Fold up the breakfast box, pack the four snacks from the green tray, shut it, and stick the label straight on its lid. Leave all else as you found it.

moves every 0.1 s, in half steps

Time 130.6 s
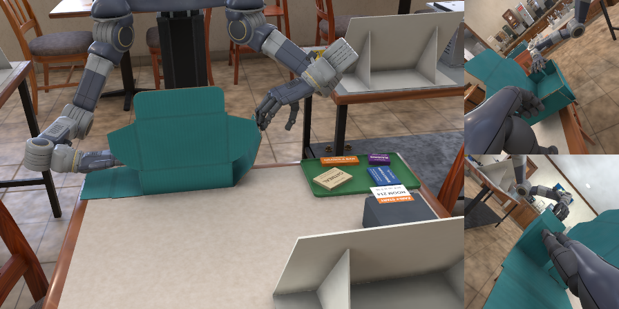C530 R425670512558582499581444518029t555604574i527642598m504653602r482645597l460623585e371657578 L518639527476597495595525519060t515491624i521415625m504417625r488414622l472412609e563636596

Ri506495505 L407494488i500498500m500495501e480508475
Rl500495506 L413508490498500505500e474520482
L418518492499498514500i500501500m499498500e470534491
Ri505494507 L428526493496498522500m499499500e468546504
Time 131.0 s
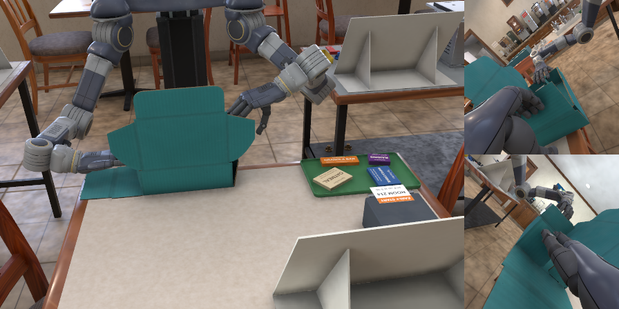C530 R424671512558582499581444518030t555604574i528643597m504653602r482645597l460624584e371657578 L500641525468595494593532519063t515491624i521414625m504413626r488414622l472412609e558640592

Ri504493507 L445530495494500531500
Ri504494507l499494506 L461534496492500536500m500502500
L469536496492500536500
R502520504 L469538496492500536500m501502500
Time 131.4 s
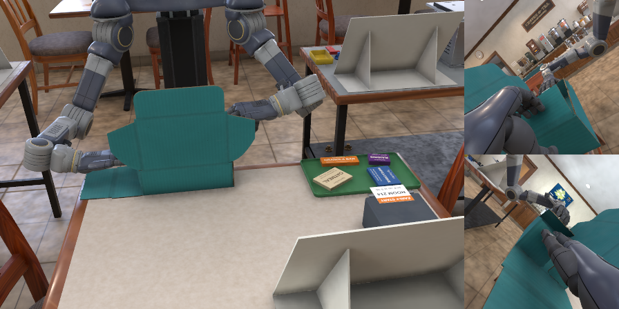C530 R425670512558582499580444518030t555604574i528645596m504653602r482645597l460623585e371657578 L491647524445582489581557516061t515491624i521417625m504414626r488414622l472412609e549653597

Rl499494506 L466542496492500536500i500497500
Ri504492508 L471538497495500528500
Ri503492509
Ri503492508
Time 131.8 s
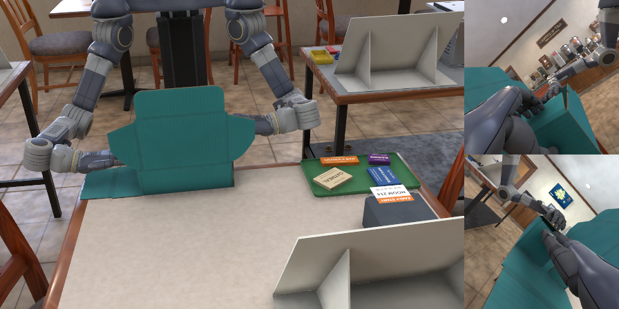C530 R424670512558582499580444518030t555604574i527644596m504653602r482645597l460622586e371657578 L486652523432572486570570515063t515493624i521414625m504414625r488414622l472412609e542661602

Rl498495505
Ri504493507
Ri504493507 L494502497498506492500i500505500r500505500l500506500
Ri504494506 L487502493497514481500
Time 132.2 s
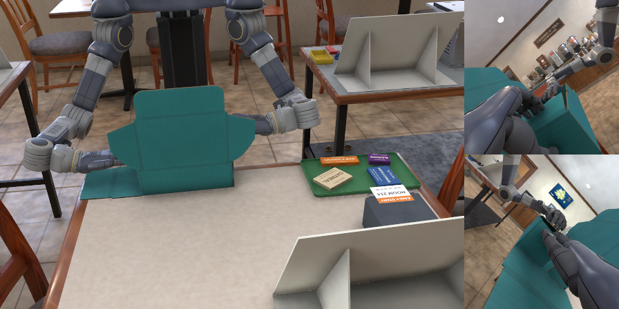C530 R424670512558582499581444518029t555604574i527643597m504653602r482645597l460622585e371657578 L486652523434574487573567512063t516493624i521416625m504414625r488417622l472415609e542660601

L485502492494516472500t500497500i500501500r500505500
L485506492491508466500t498488500i500501500m500502500e522468473
L488508495487500468500
L492508498487498475500
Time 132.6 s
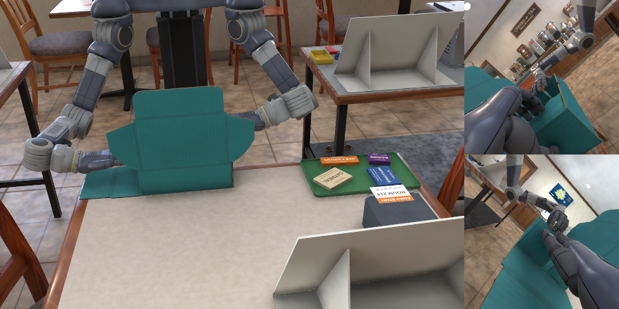C530 R424670512558582499581444518029t555604574i527642598m504653602r482645597l460622585e371657578 L484654522451586484587550504060t517491624i521417625m504416625r488420622l472418609e546654595

Rl499496505 L492508498490498481500
L491508496491498482500t497491500
L491508496491498482500t497492500i500502501
L492508498491498482500
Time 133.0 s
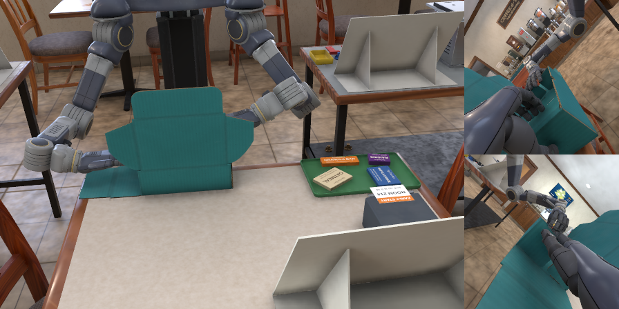C530 R424670513558582499581444518029t555604574i526642598m504653602r482645597l460624584e371657578 L484655521463590477592538503057t516490624i521418626m504417625r488420622l472418609e547653595

Rl500493507 L494510497491496482500i500501500
L494510494489496483500
L496512493487496480500
L497516490481494474500
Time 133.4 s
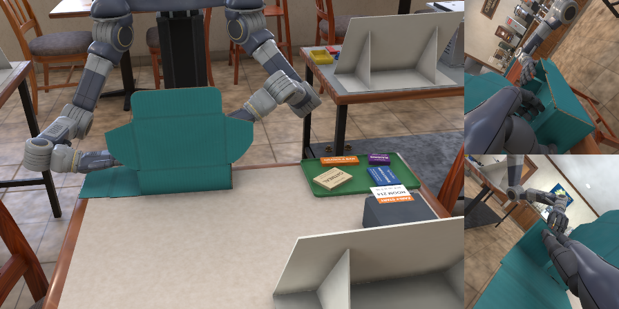C530 R424670513558582499581444518029t555604574i527642597m504653602r482645597l460623585e371657578 L484657520477592468597525503056t515488624i521418625m504417625r488420622l472418609e548652595

L498516488476492472500t499495500i500502500
L500516487475490470500t499493500i500505500m500503500r500503499l500503500e508500507
L501514488477488474500e507500508
L502510492481490481500t500494499i500505500r500503500e503504510
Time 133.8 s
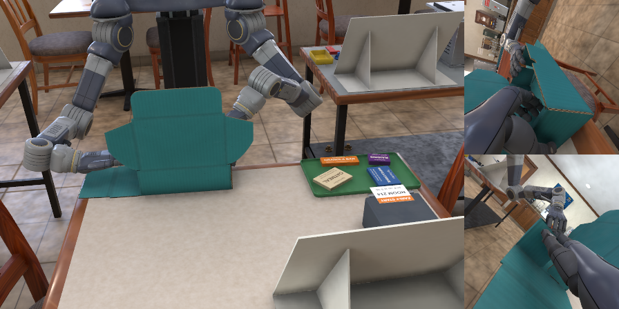C530 R424670512558582499581444518029t555604574i527643597m504653602r482645597l460623585e371657578 L484660517498587451599506508050t515485625i521420625m504419625r488422621l472421609e549652596

Ri505495506l499495505 L503508494483494486500t500492499i500506500m500503500r500503500l500503500
L503508494484494488500t500492499i500507500m500504500
L503510494482494487500t499491499i500508499m500504499r500503500l500503500
Ri505494507 L506510490475492486500t499490499i500508499m500504499r500503500l500503500
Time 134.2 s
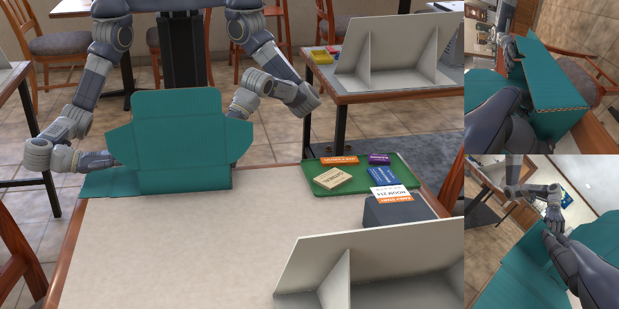C530 R424670512558582499580444518031t555604574i527645595m504653602r482645597l460622585e371657578 L486662515509579440599498512040t515479624i521425625m504423625r488426621l472424609e549654599

Ri505493508 L507508492475496491500t500489498i500508499m500504499r500504500l500504500
L508506493480502497500t500490498
Ri504491510 L509506495487506505500i500506499m500503500
Ri504490510l498495505 L509504500491510509500t500491499i499508499m500504500r500503500l500503500
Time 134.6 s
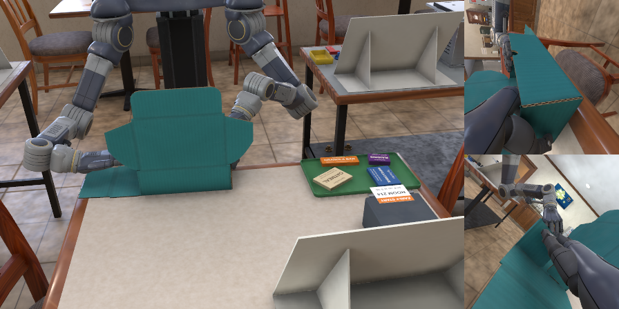C530 R424670512558582499580443518031t555604574i527645595m504653602r482645597l460622586e371657578 L488662514507571430599500511029t515472623i521429625m504427624r488429621l472427609e548658605

L510500501495512512500t501491499i499509499m500504500
Ri505492508 L510496501498512513500t501490498i499510498m500504499r500503500l500503500
Ri505494506 L510496501499512514500t501489497i500510498m500505499r500504500l501504500
L508496502499514514500t501489497i500512497m500505499r500504500
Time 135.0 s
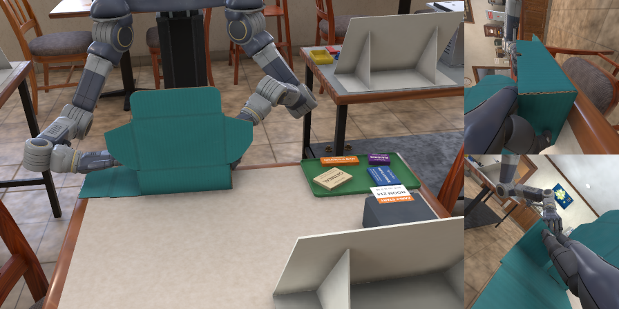C530 R424670512558582499580444518029t555604574i527643597m504653602r482645597l460622585e371657578 L489661514494570429599510501020t515467622i521431625m504432624r488433621l472431609e548660609

L508496502499512512500t501492498i500511497m500503500l500503500e508496507
Ri505495506l499495505 L505496502499510510500t501491498i500513497m500503500
L505496502498508508500t501487496i499515496m500504499
Ri505494506 L505496502498506505500t500486496
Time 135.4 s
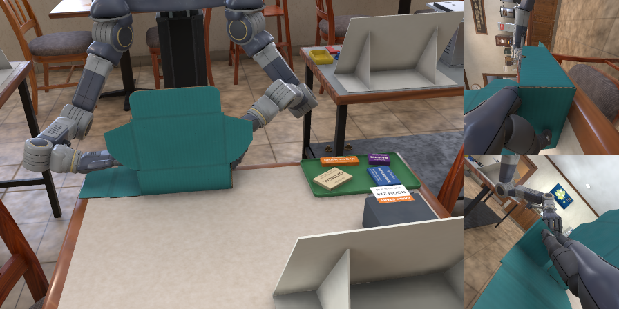C530 R424670512558582499580443518031t555604574i527645595m504653602r482645597l460622585e371657578 L489661514484568429598517494019t516466622i521432625m504434624r488435621l472433609e548660611

Ri505494506 L505496502499504503500t500484495i499518495m500506499r500502500l500502500
Lt500483494m500507498l500503500
Ri505494507 Lt501482494i500520494m500508498r500503500
Lt501480492i499521493m500509497r500503500l501502500
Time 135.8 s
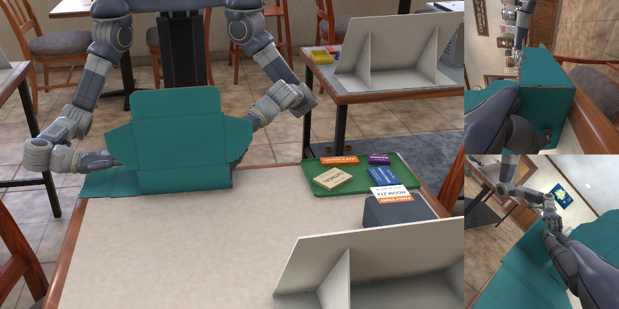C530 R424671512558582499580444518031t555604574i527645595m504653602r482645597l460623585e371657578 L490660514483568429598518493017t516466623i522432626m504435625r488437622l472436609e549660611

Ri504493508l499495506 Lt501478492i499522493r500504499
Ri505493507 Lt501477491r500504499l500501500
hold
Ri505493507 Lt501475489i499523491m500509496r500504499
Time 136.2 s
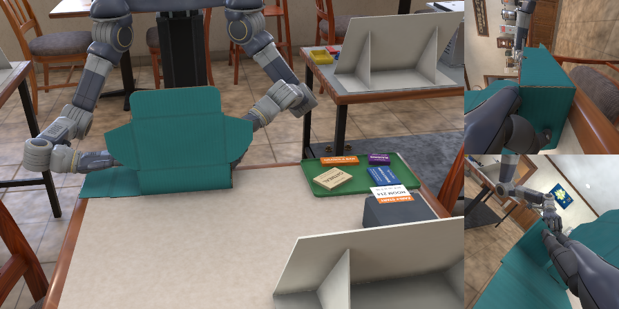C530 R424671512558582499580444518030t555604574i527644596m504653602r482645597l460624584e371657578 L490660514482568429598518493017t516466623i521433626m504435625r487438622l472437609e549660611

Ri504493507l499495505
L504498500t501473488i499524491m500510496r501505498
Rl499495506 L504498500501502502500
Ri504493507l499494507 L504496500502504504500t501472487i499524491m501510496
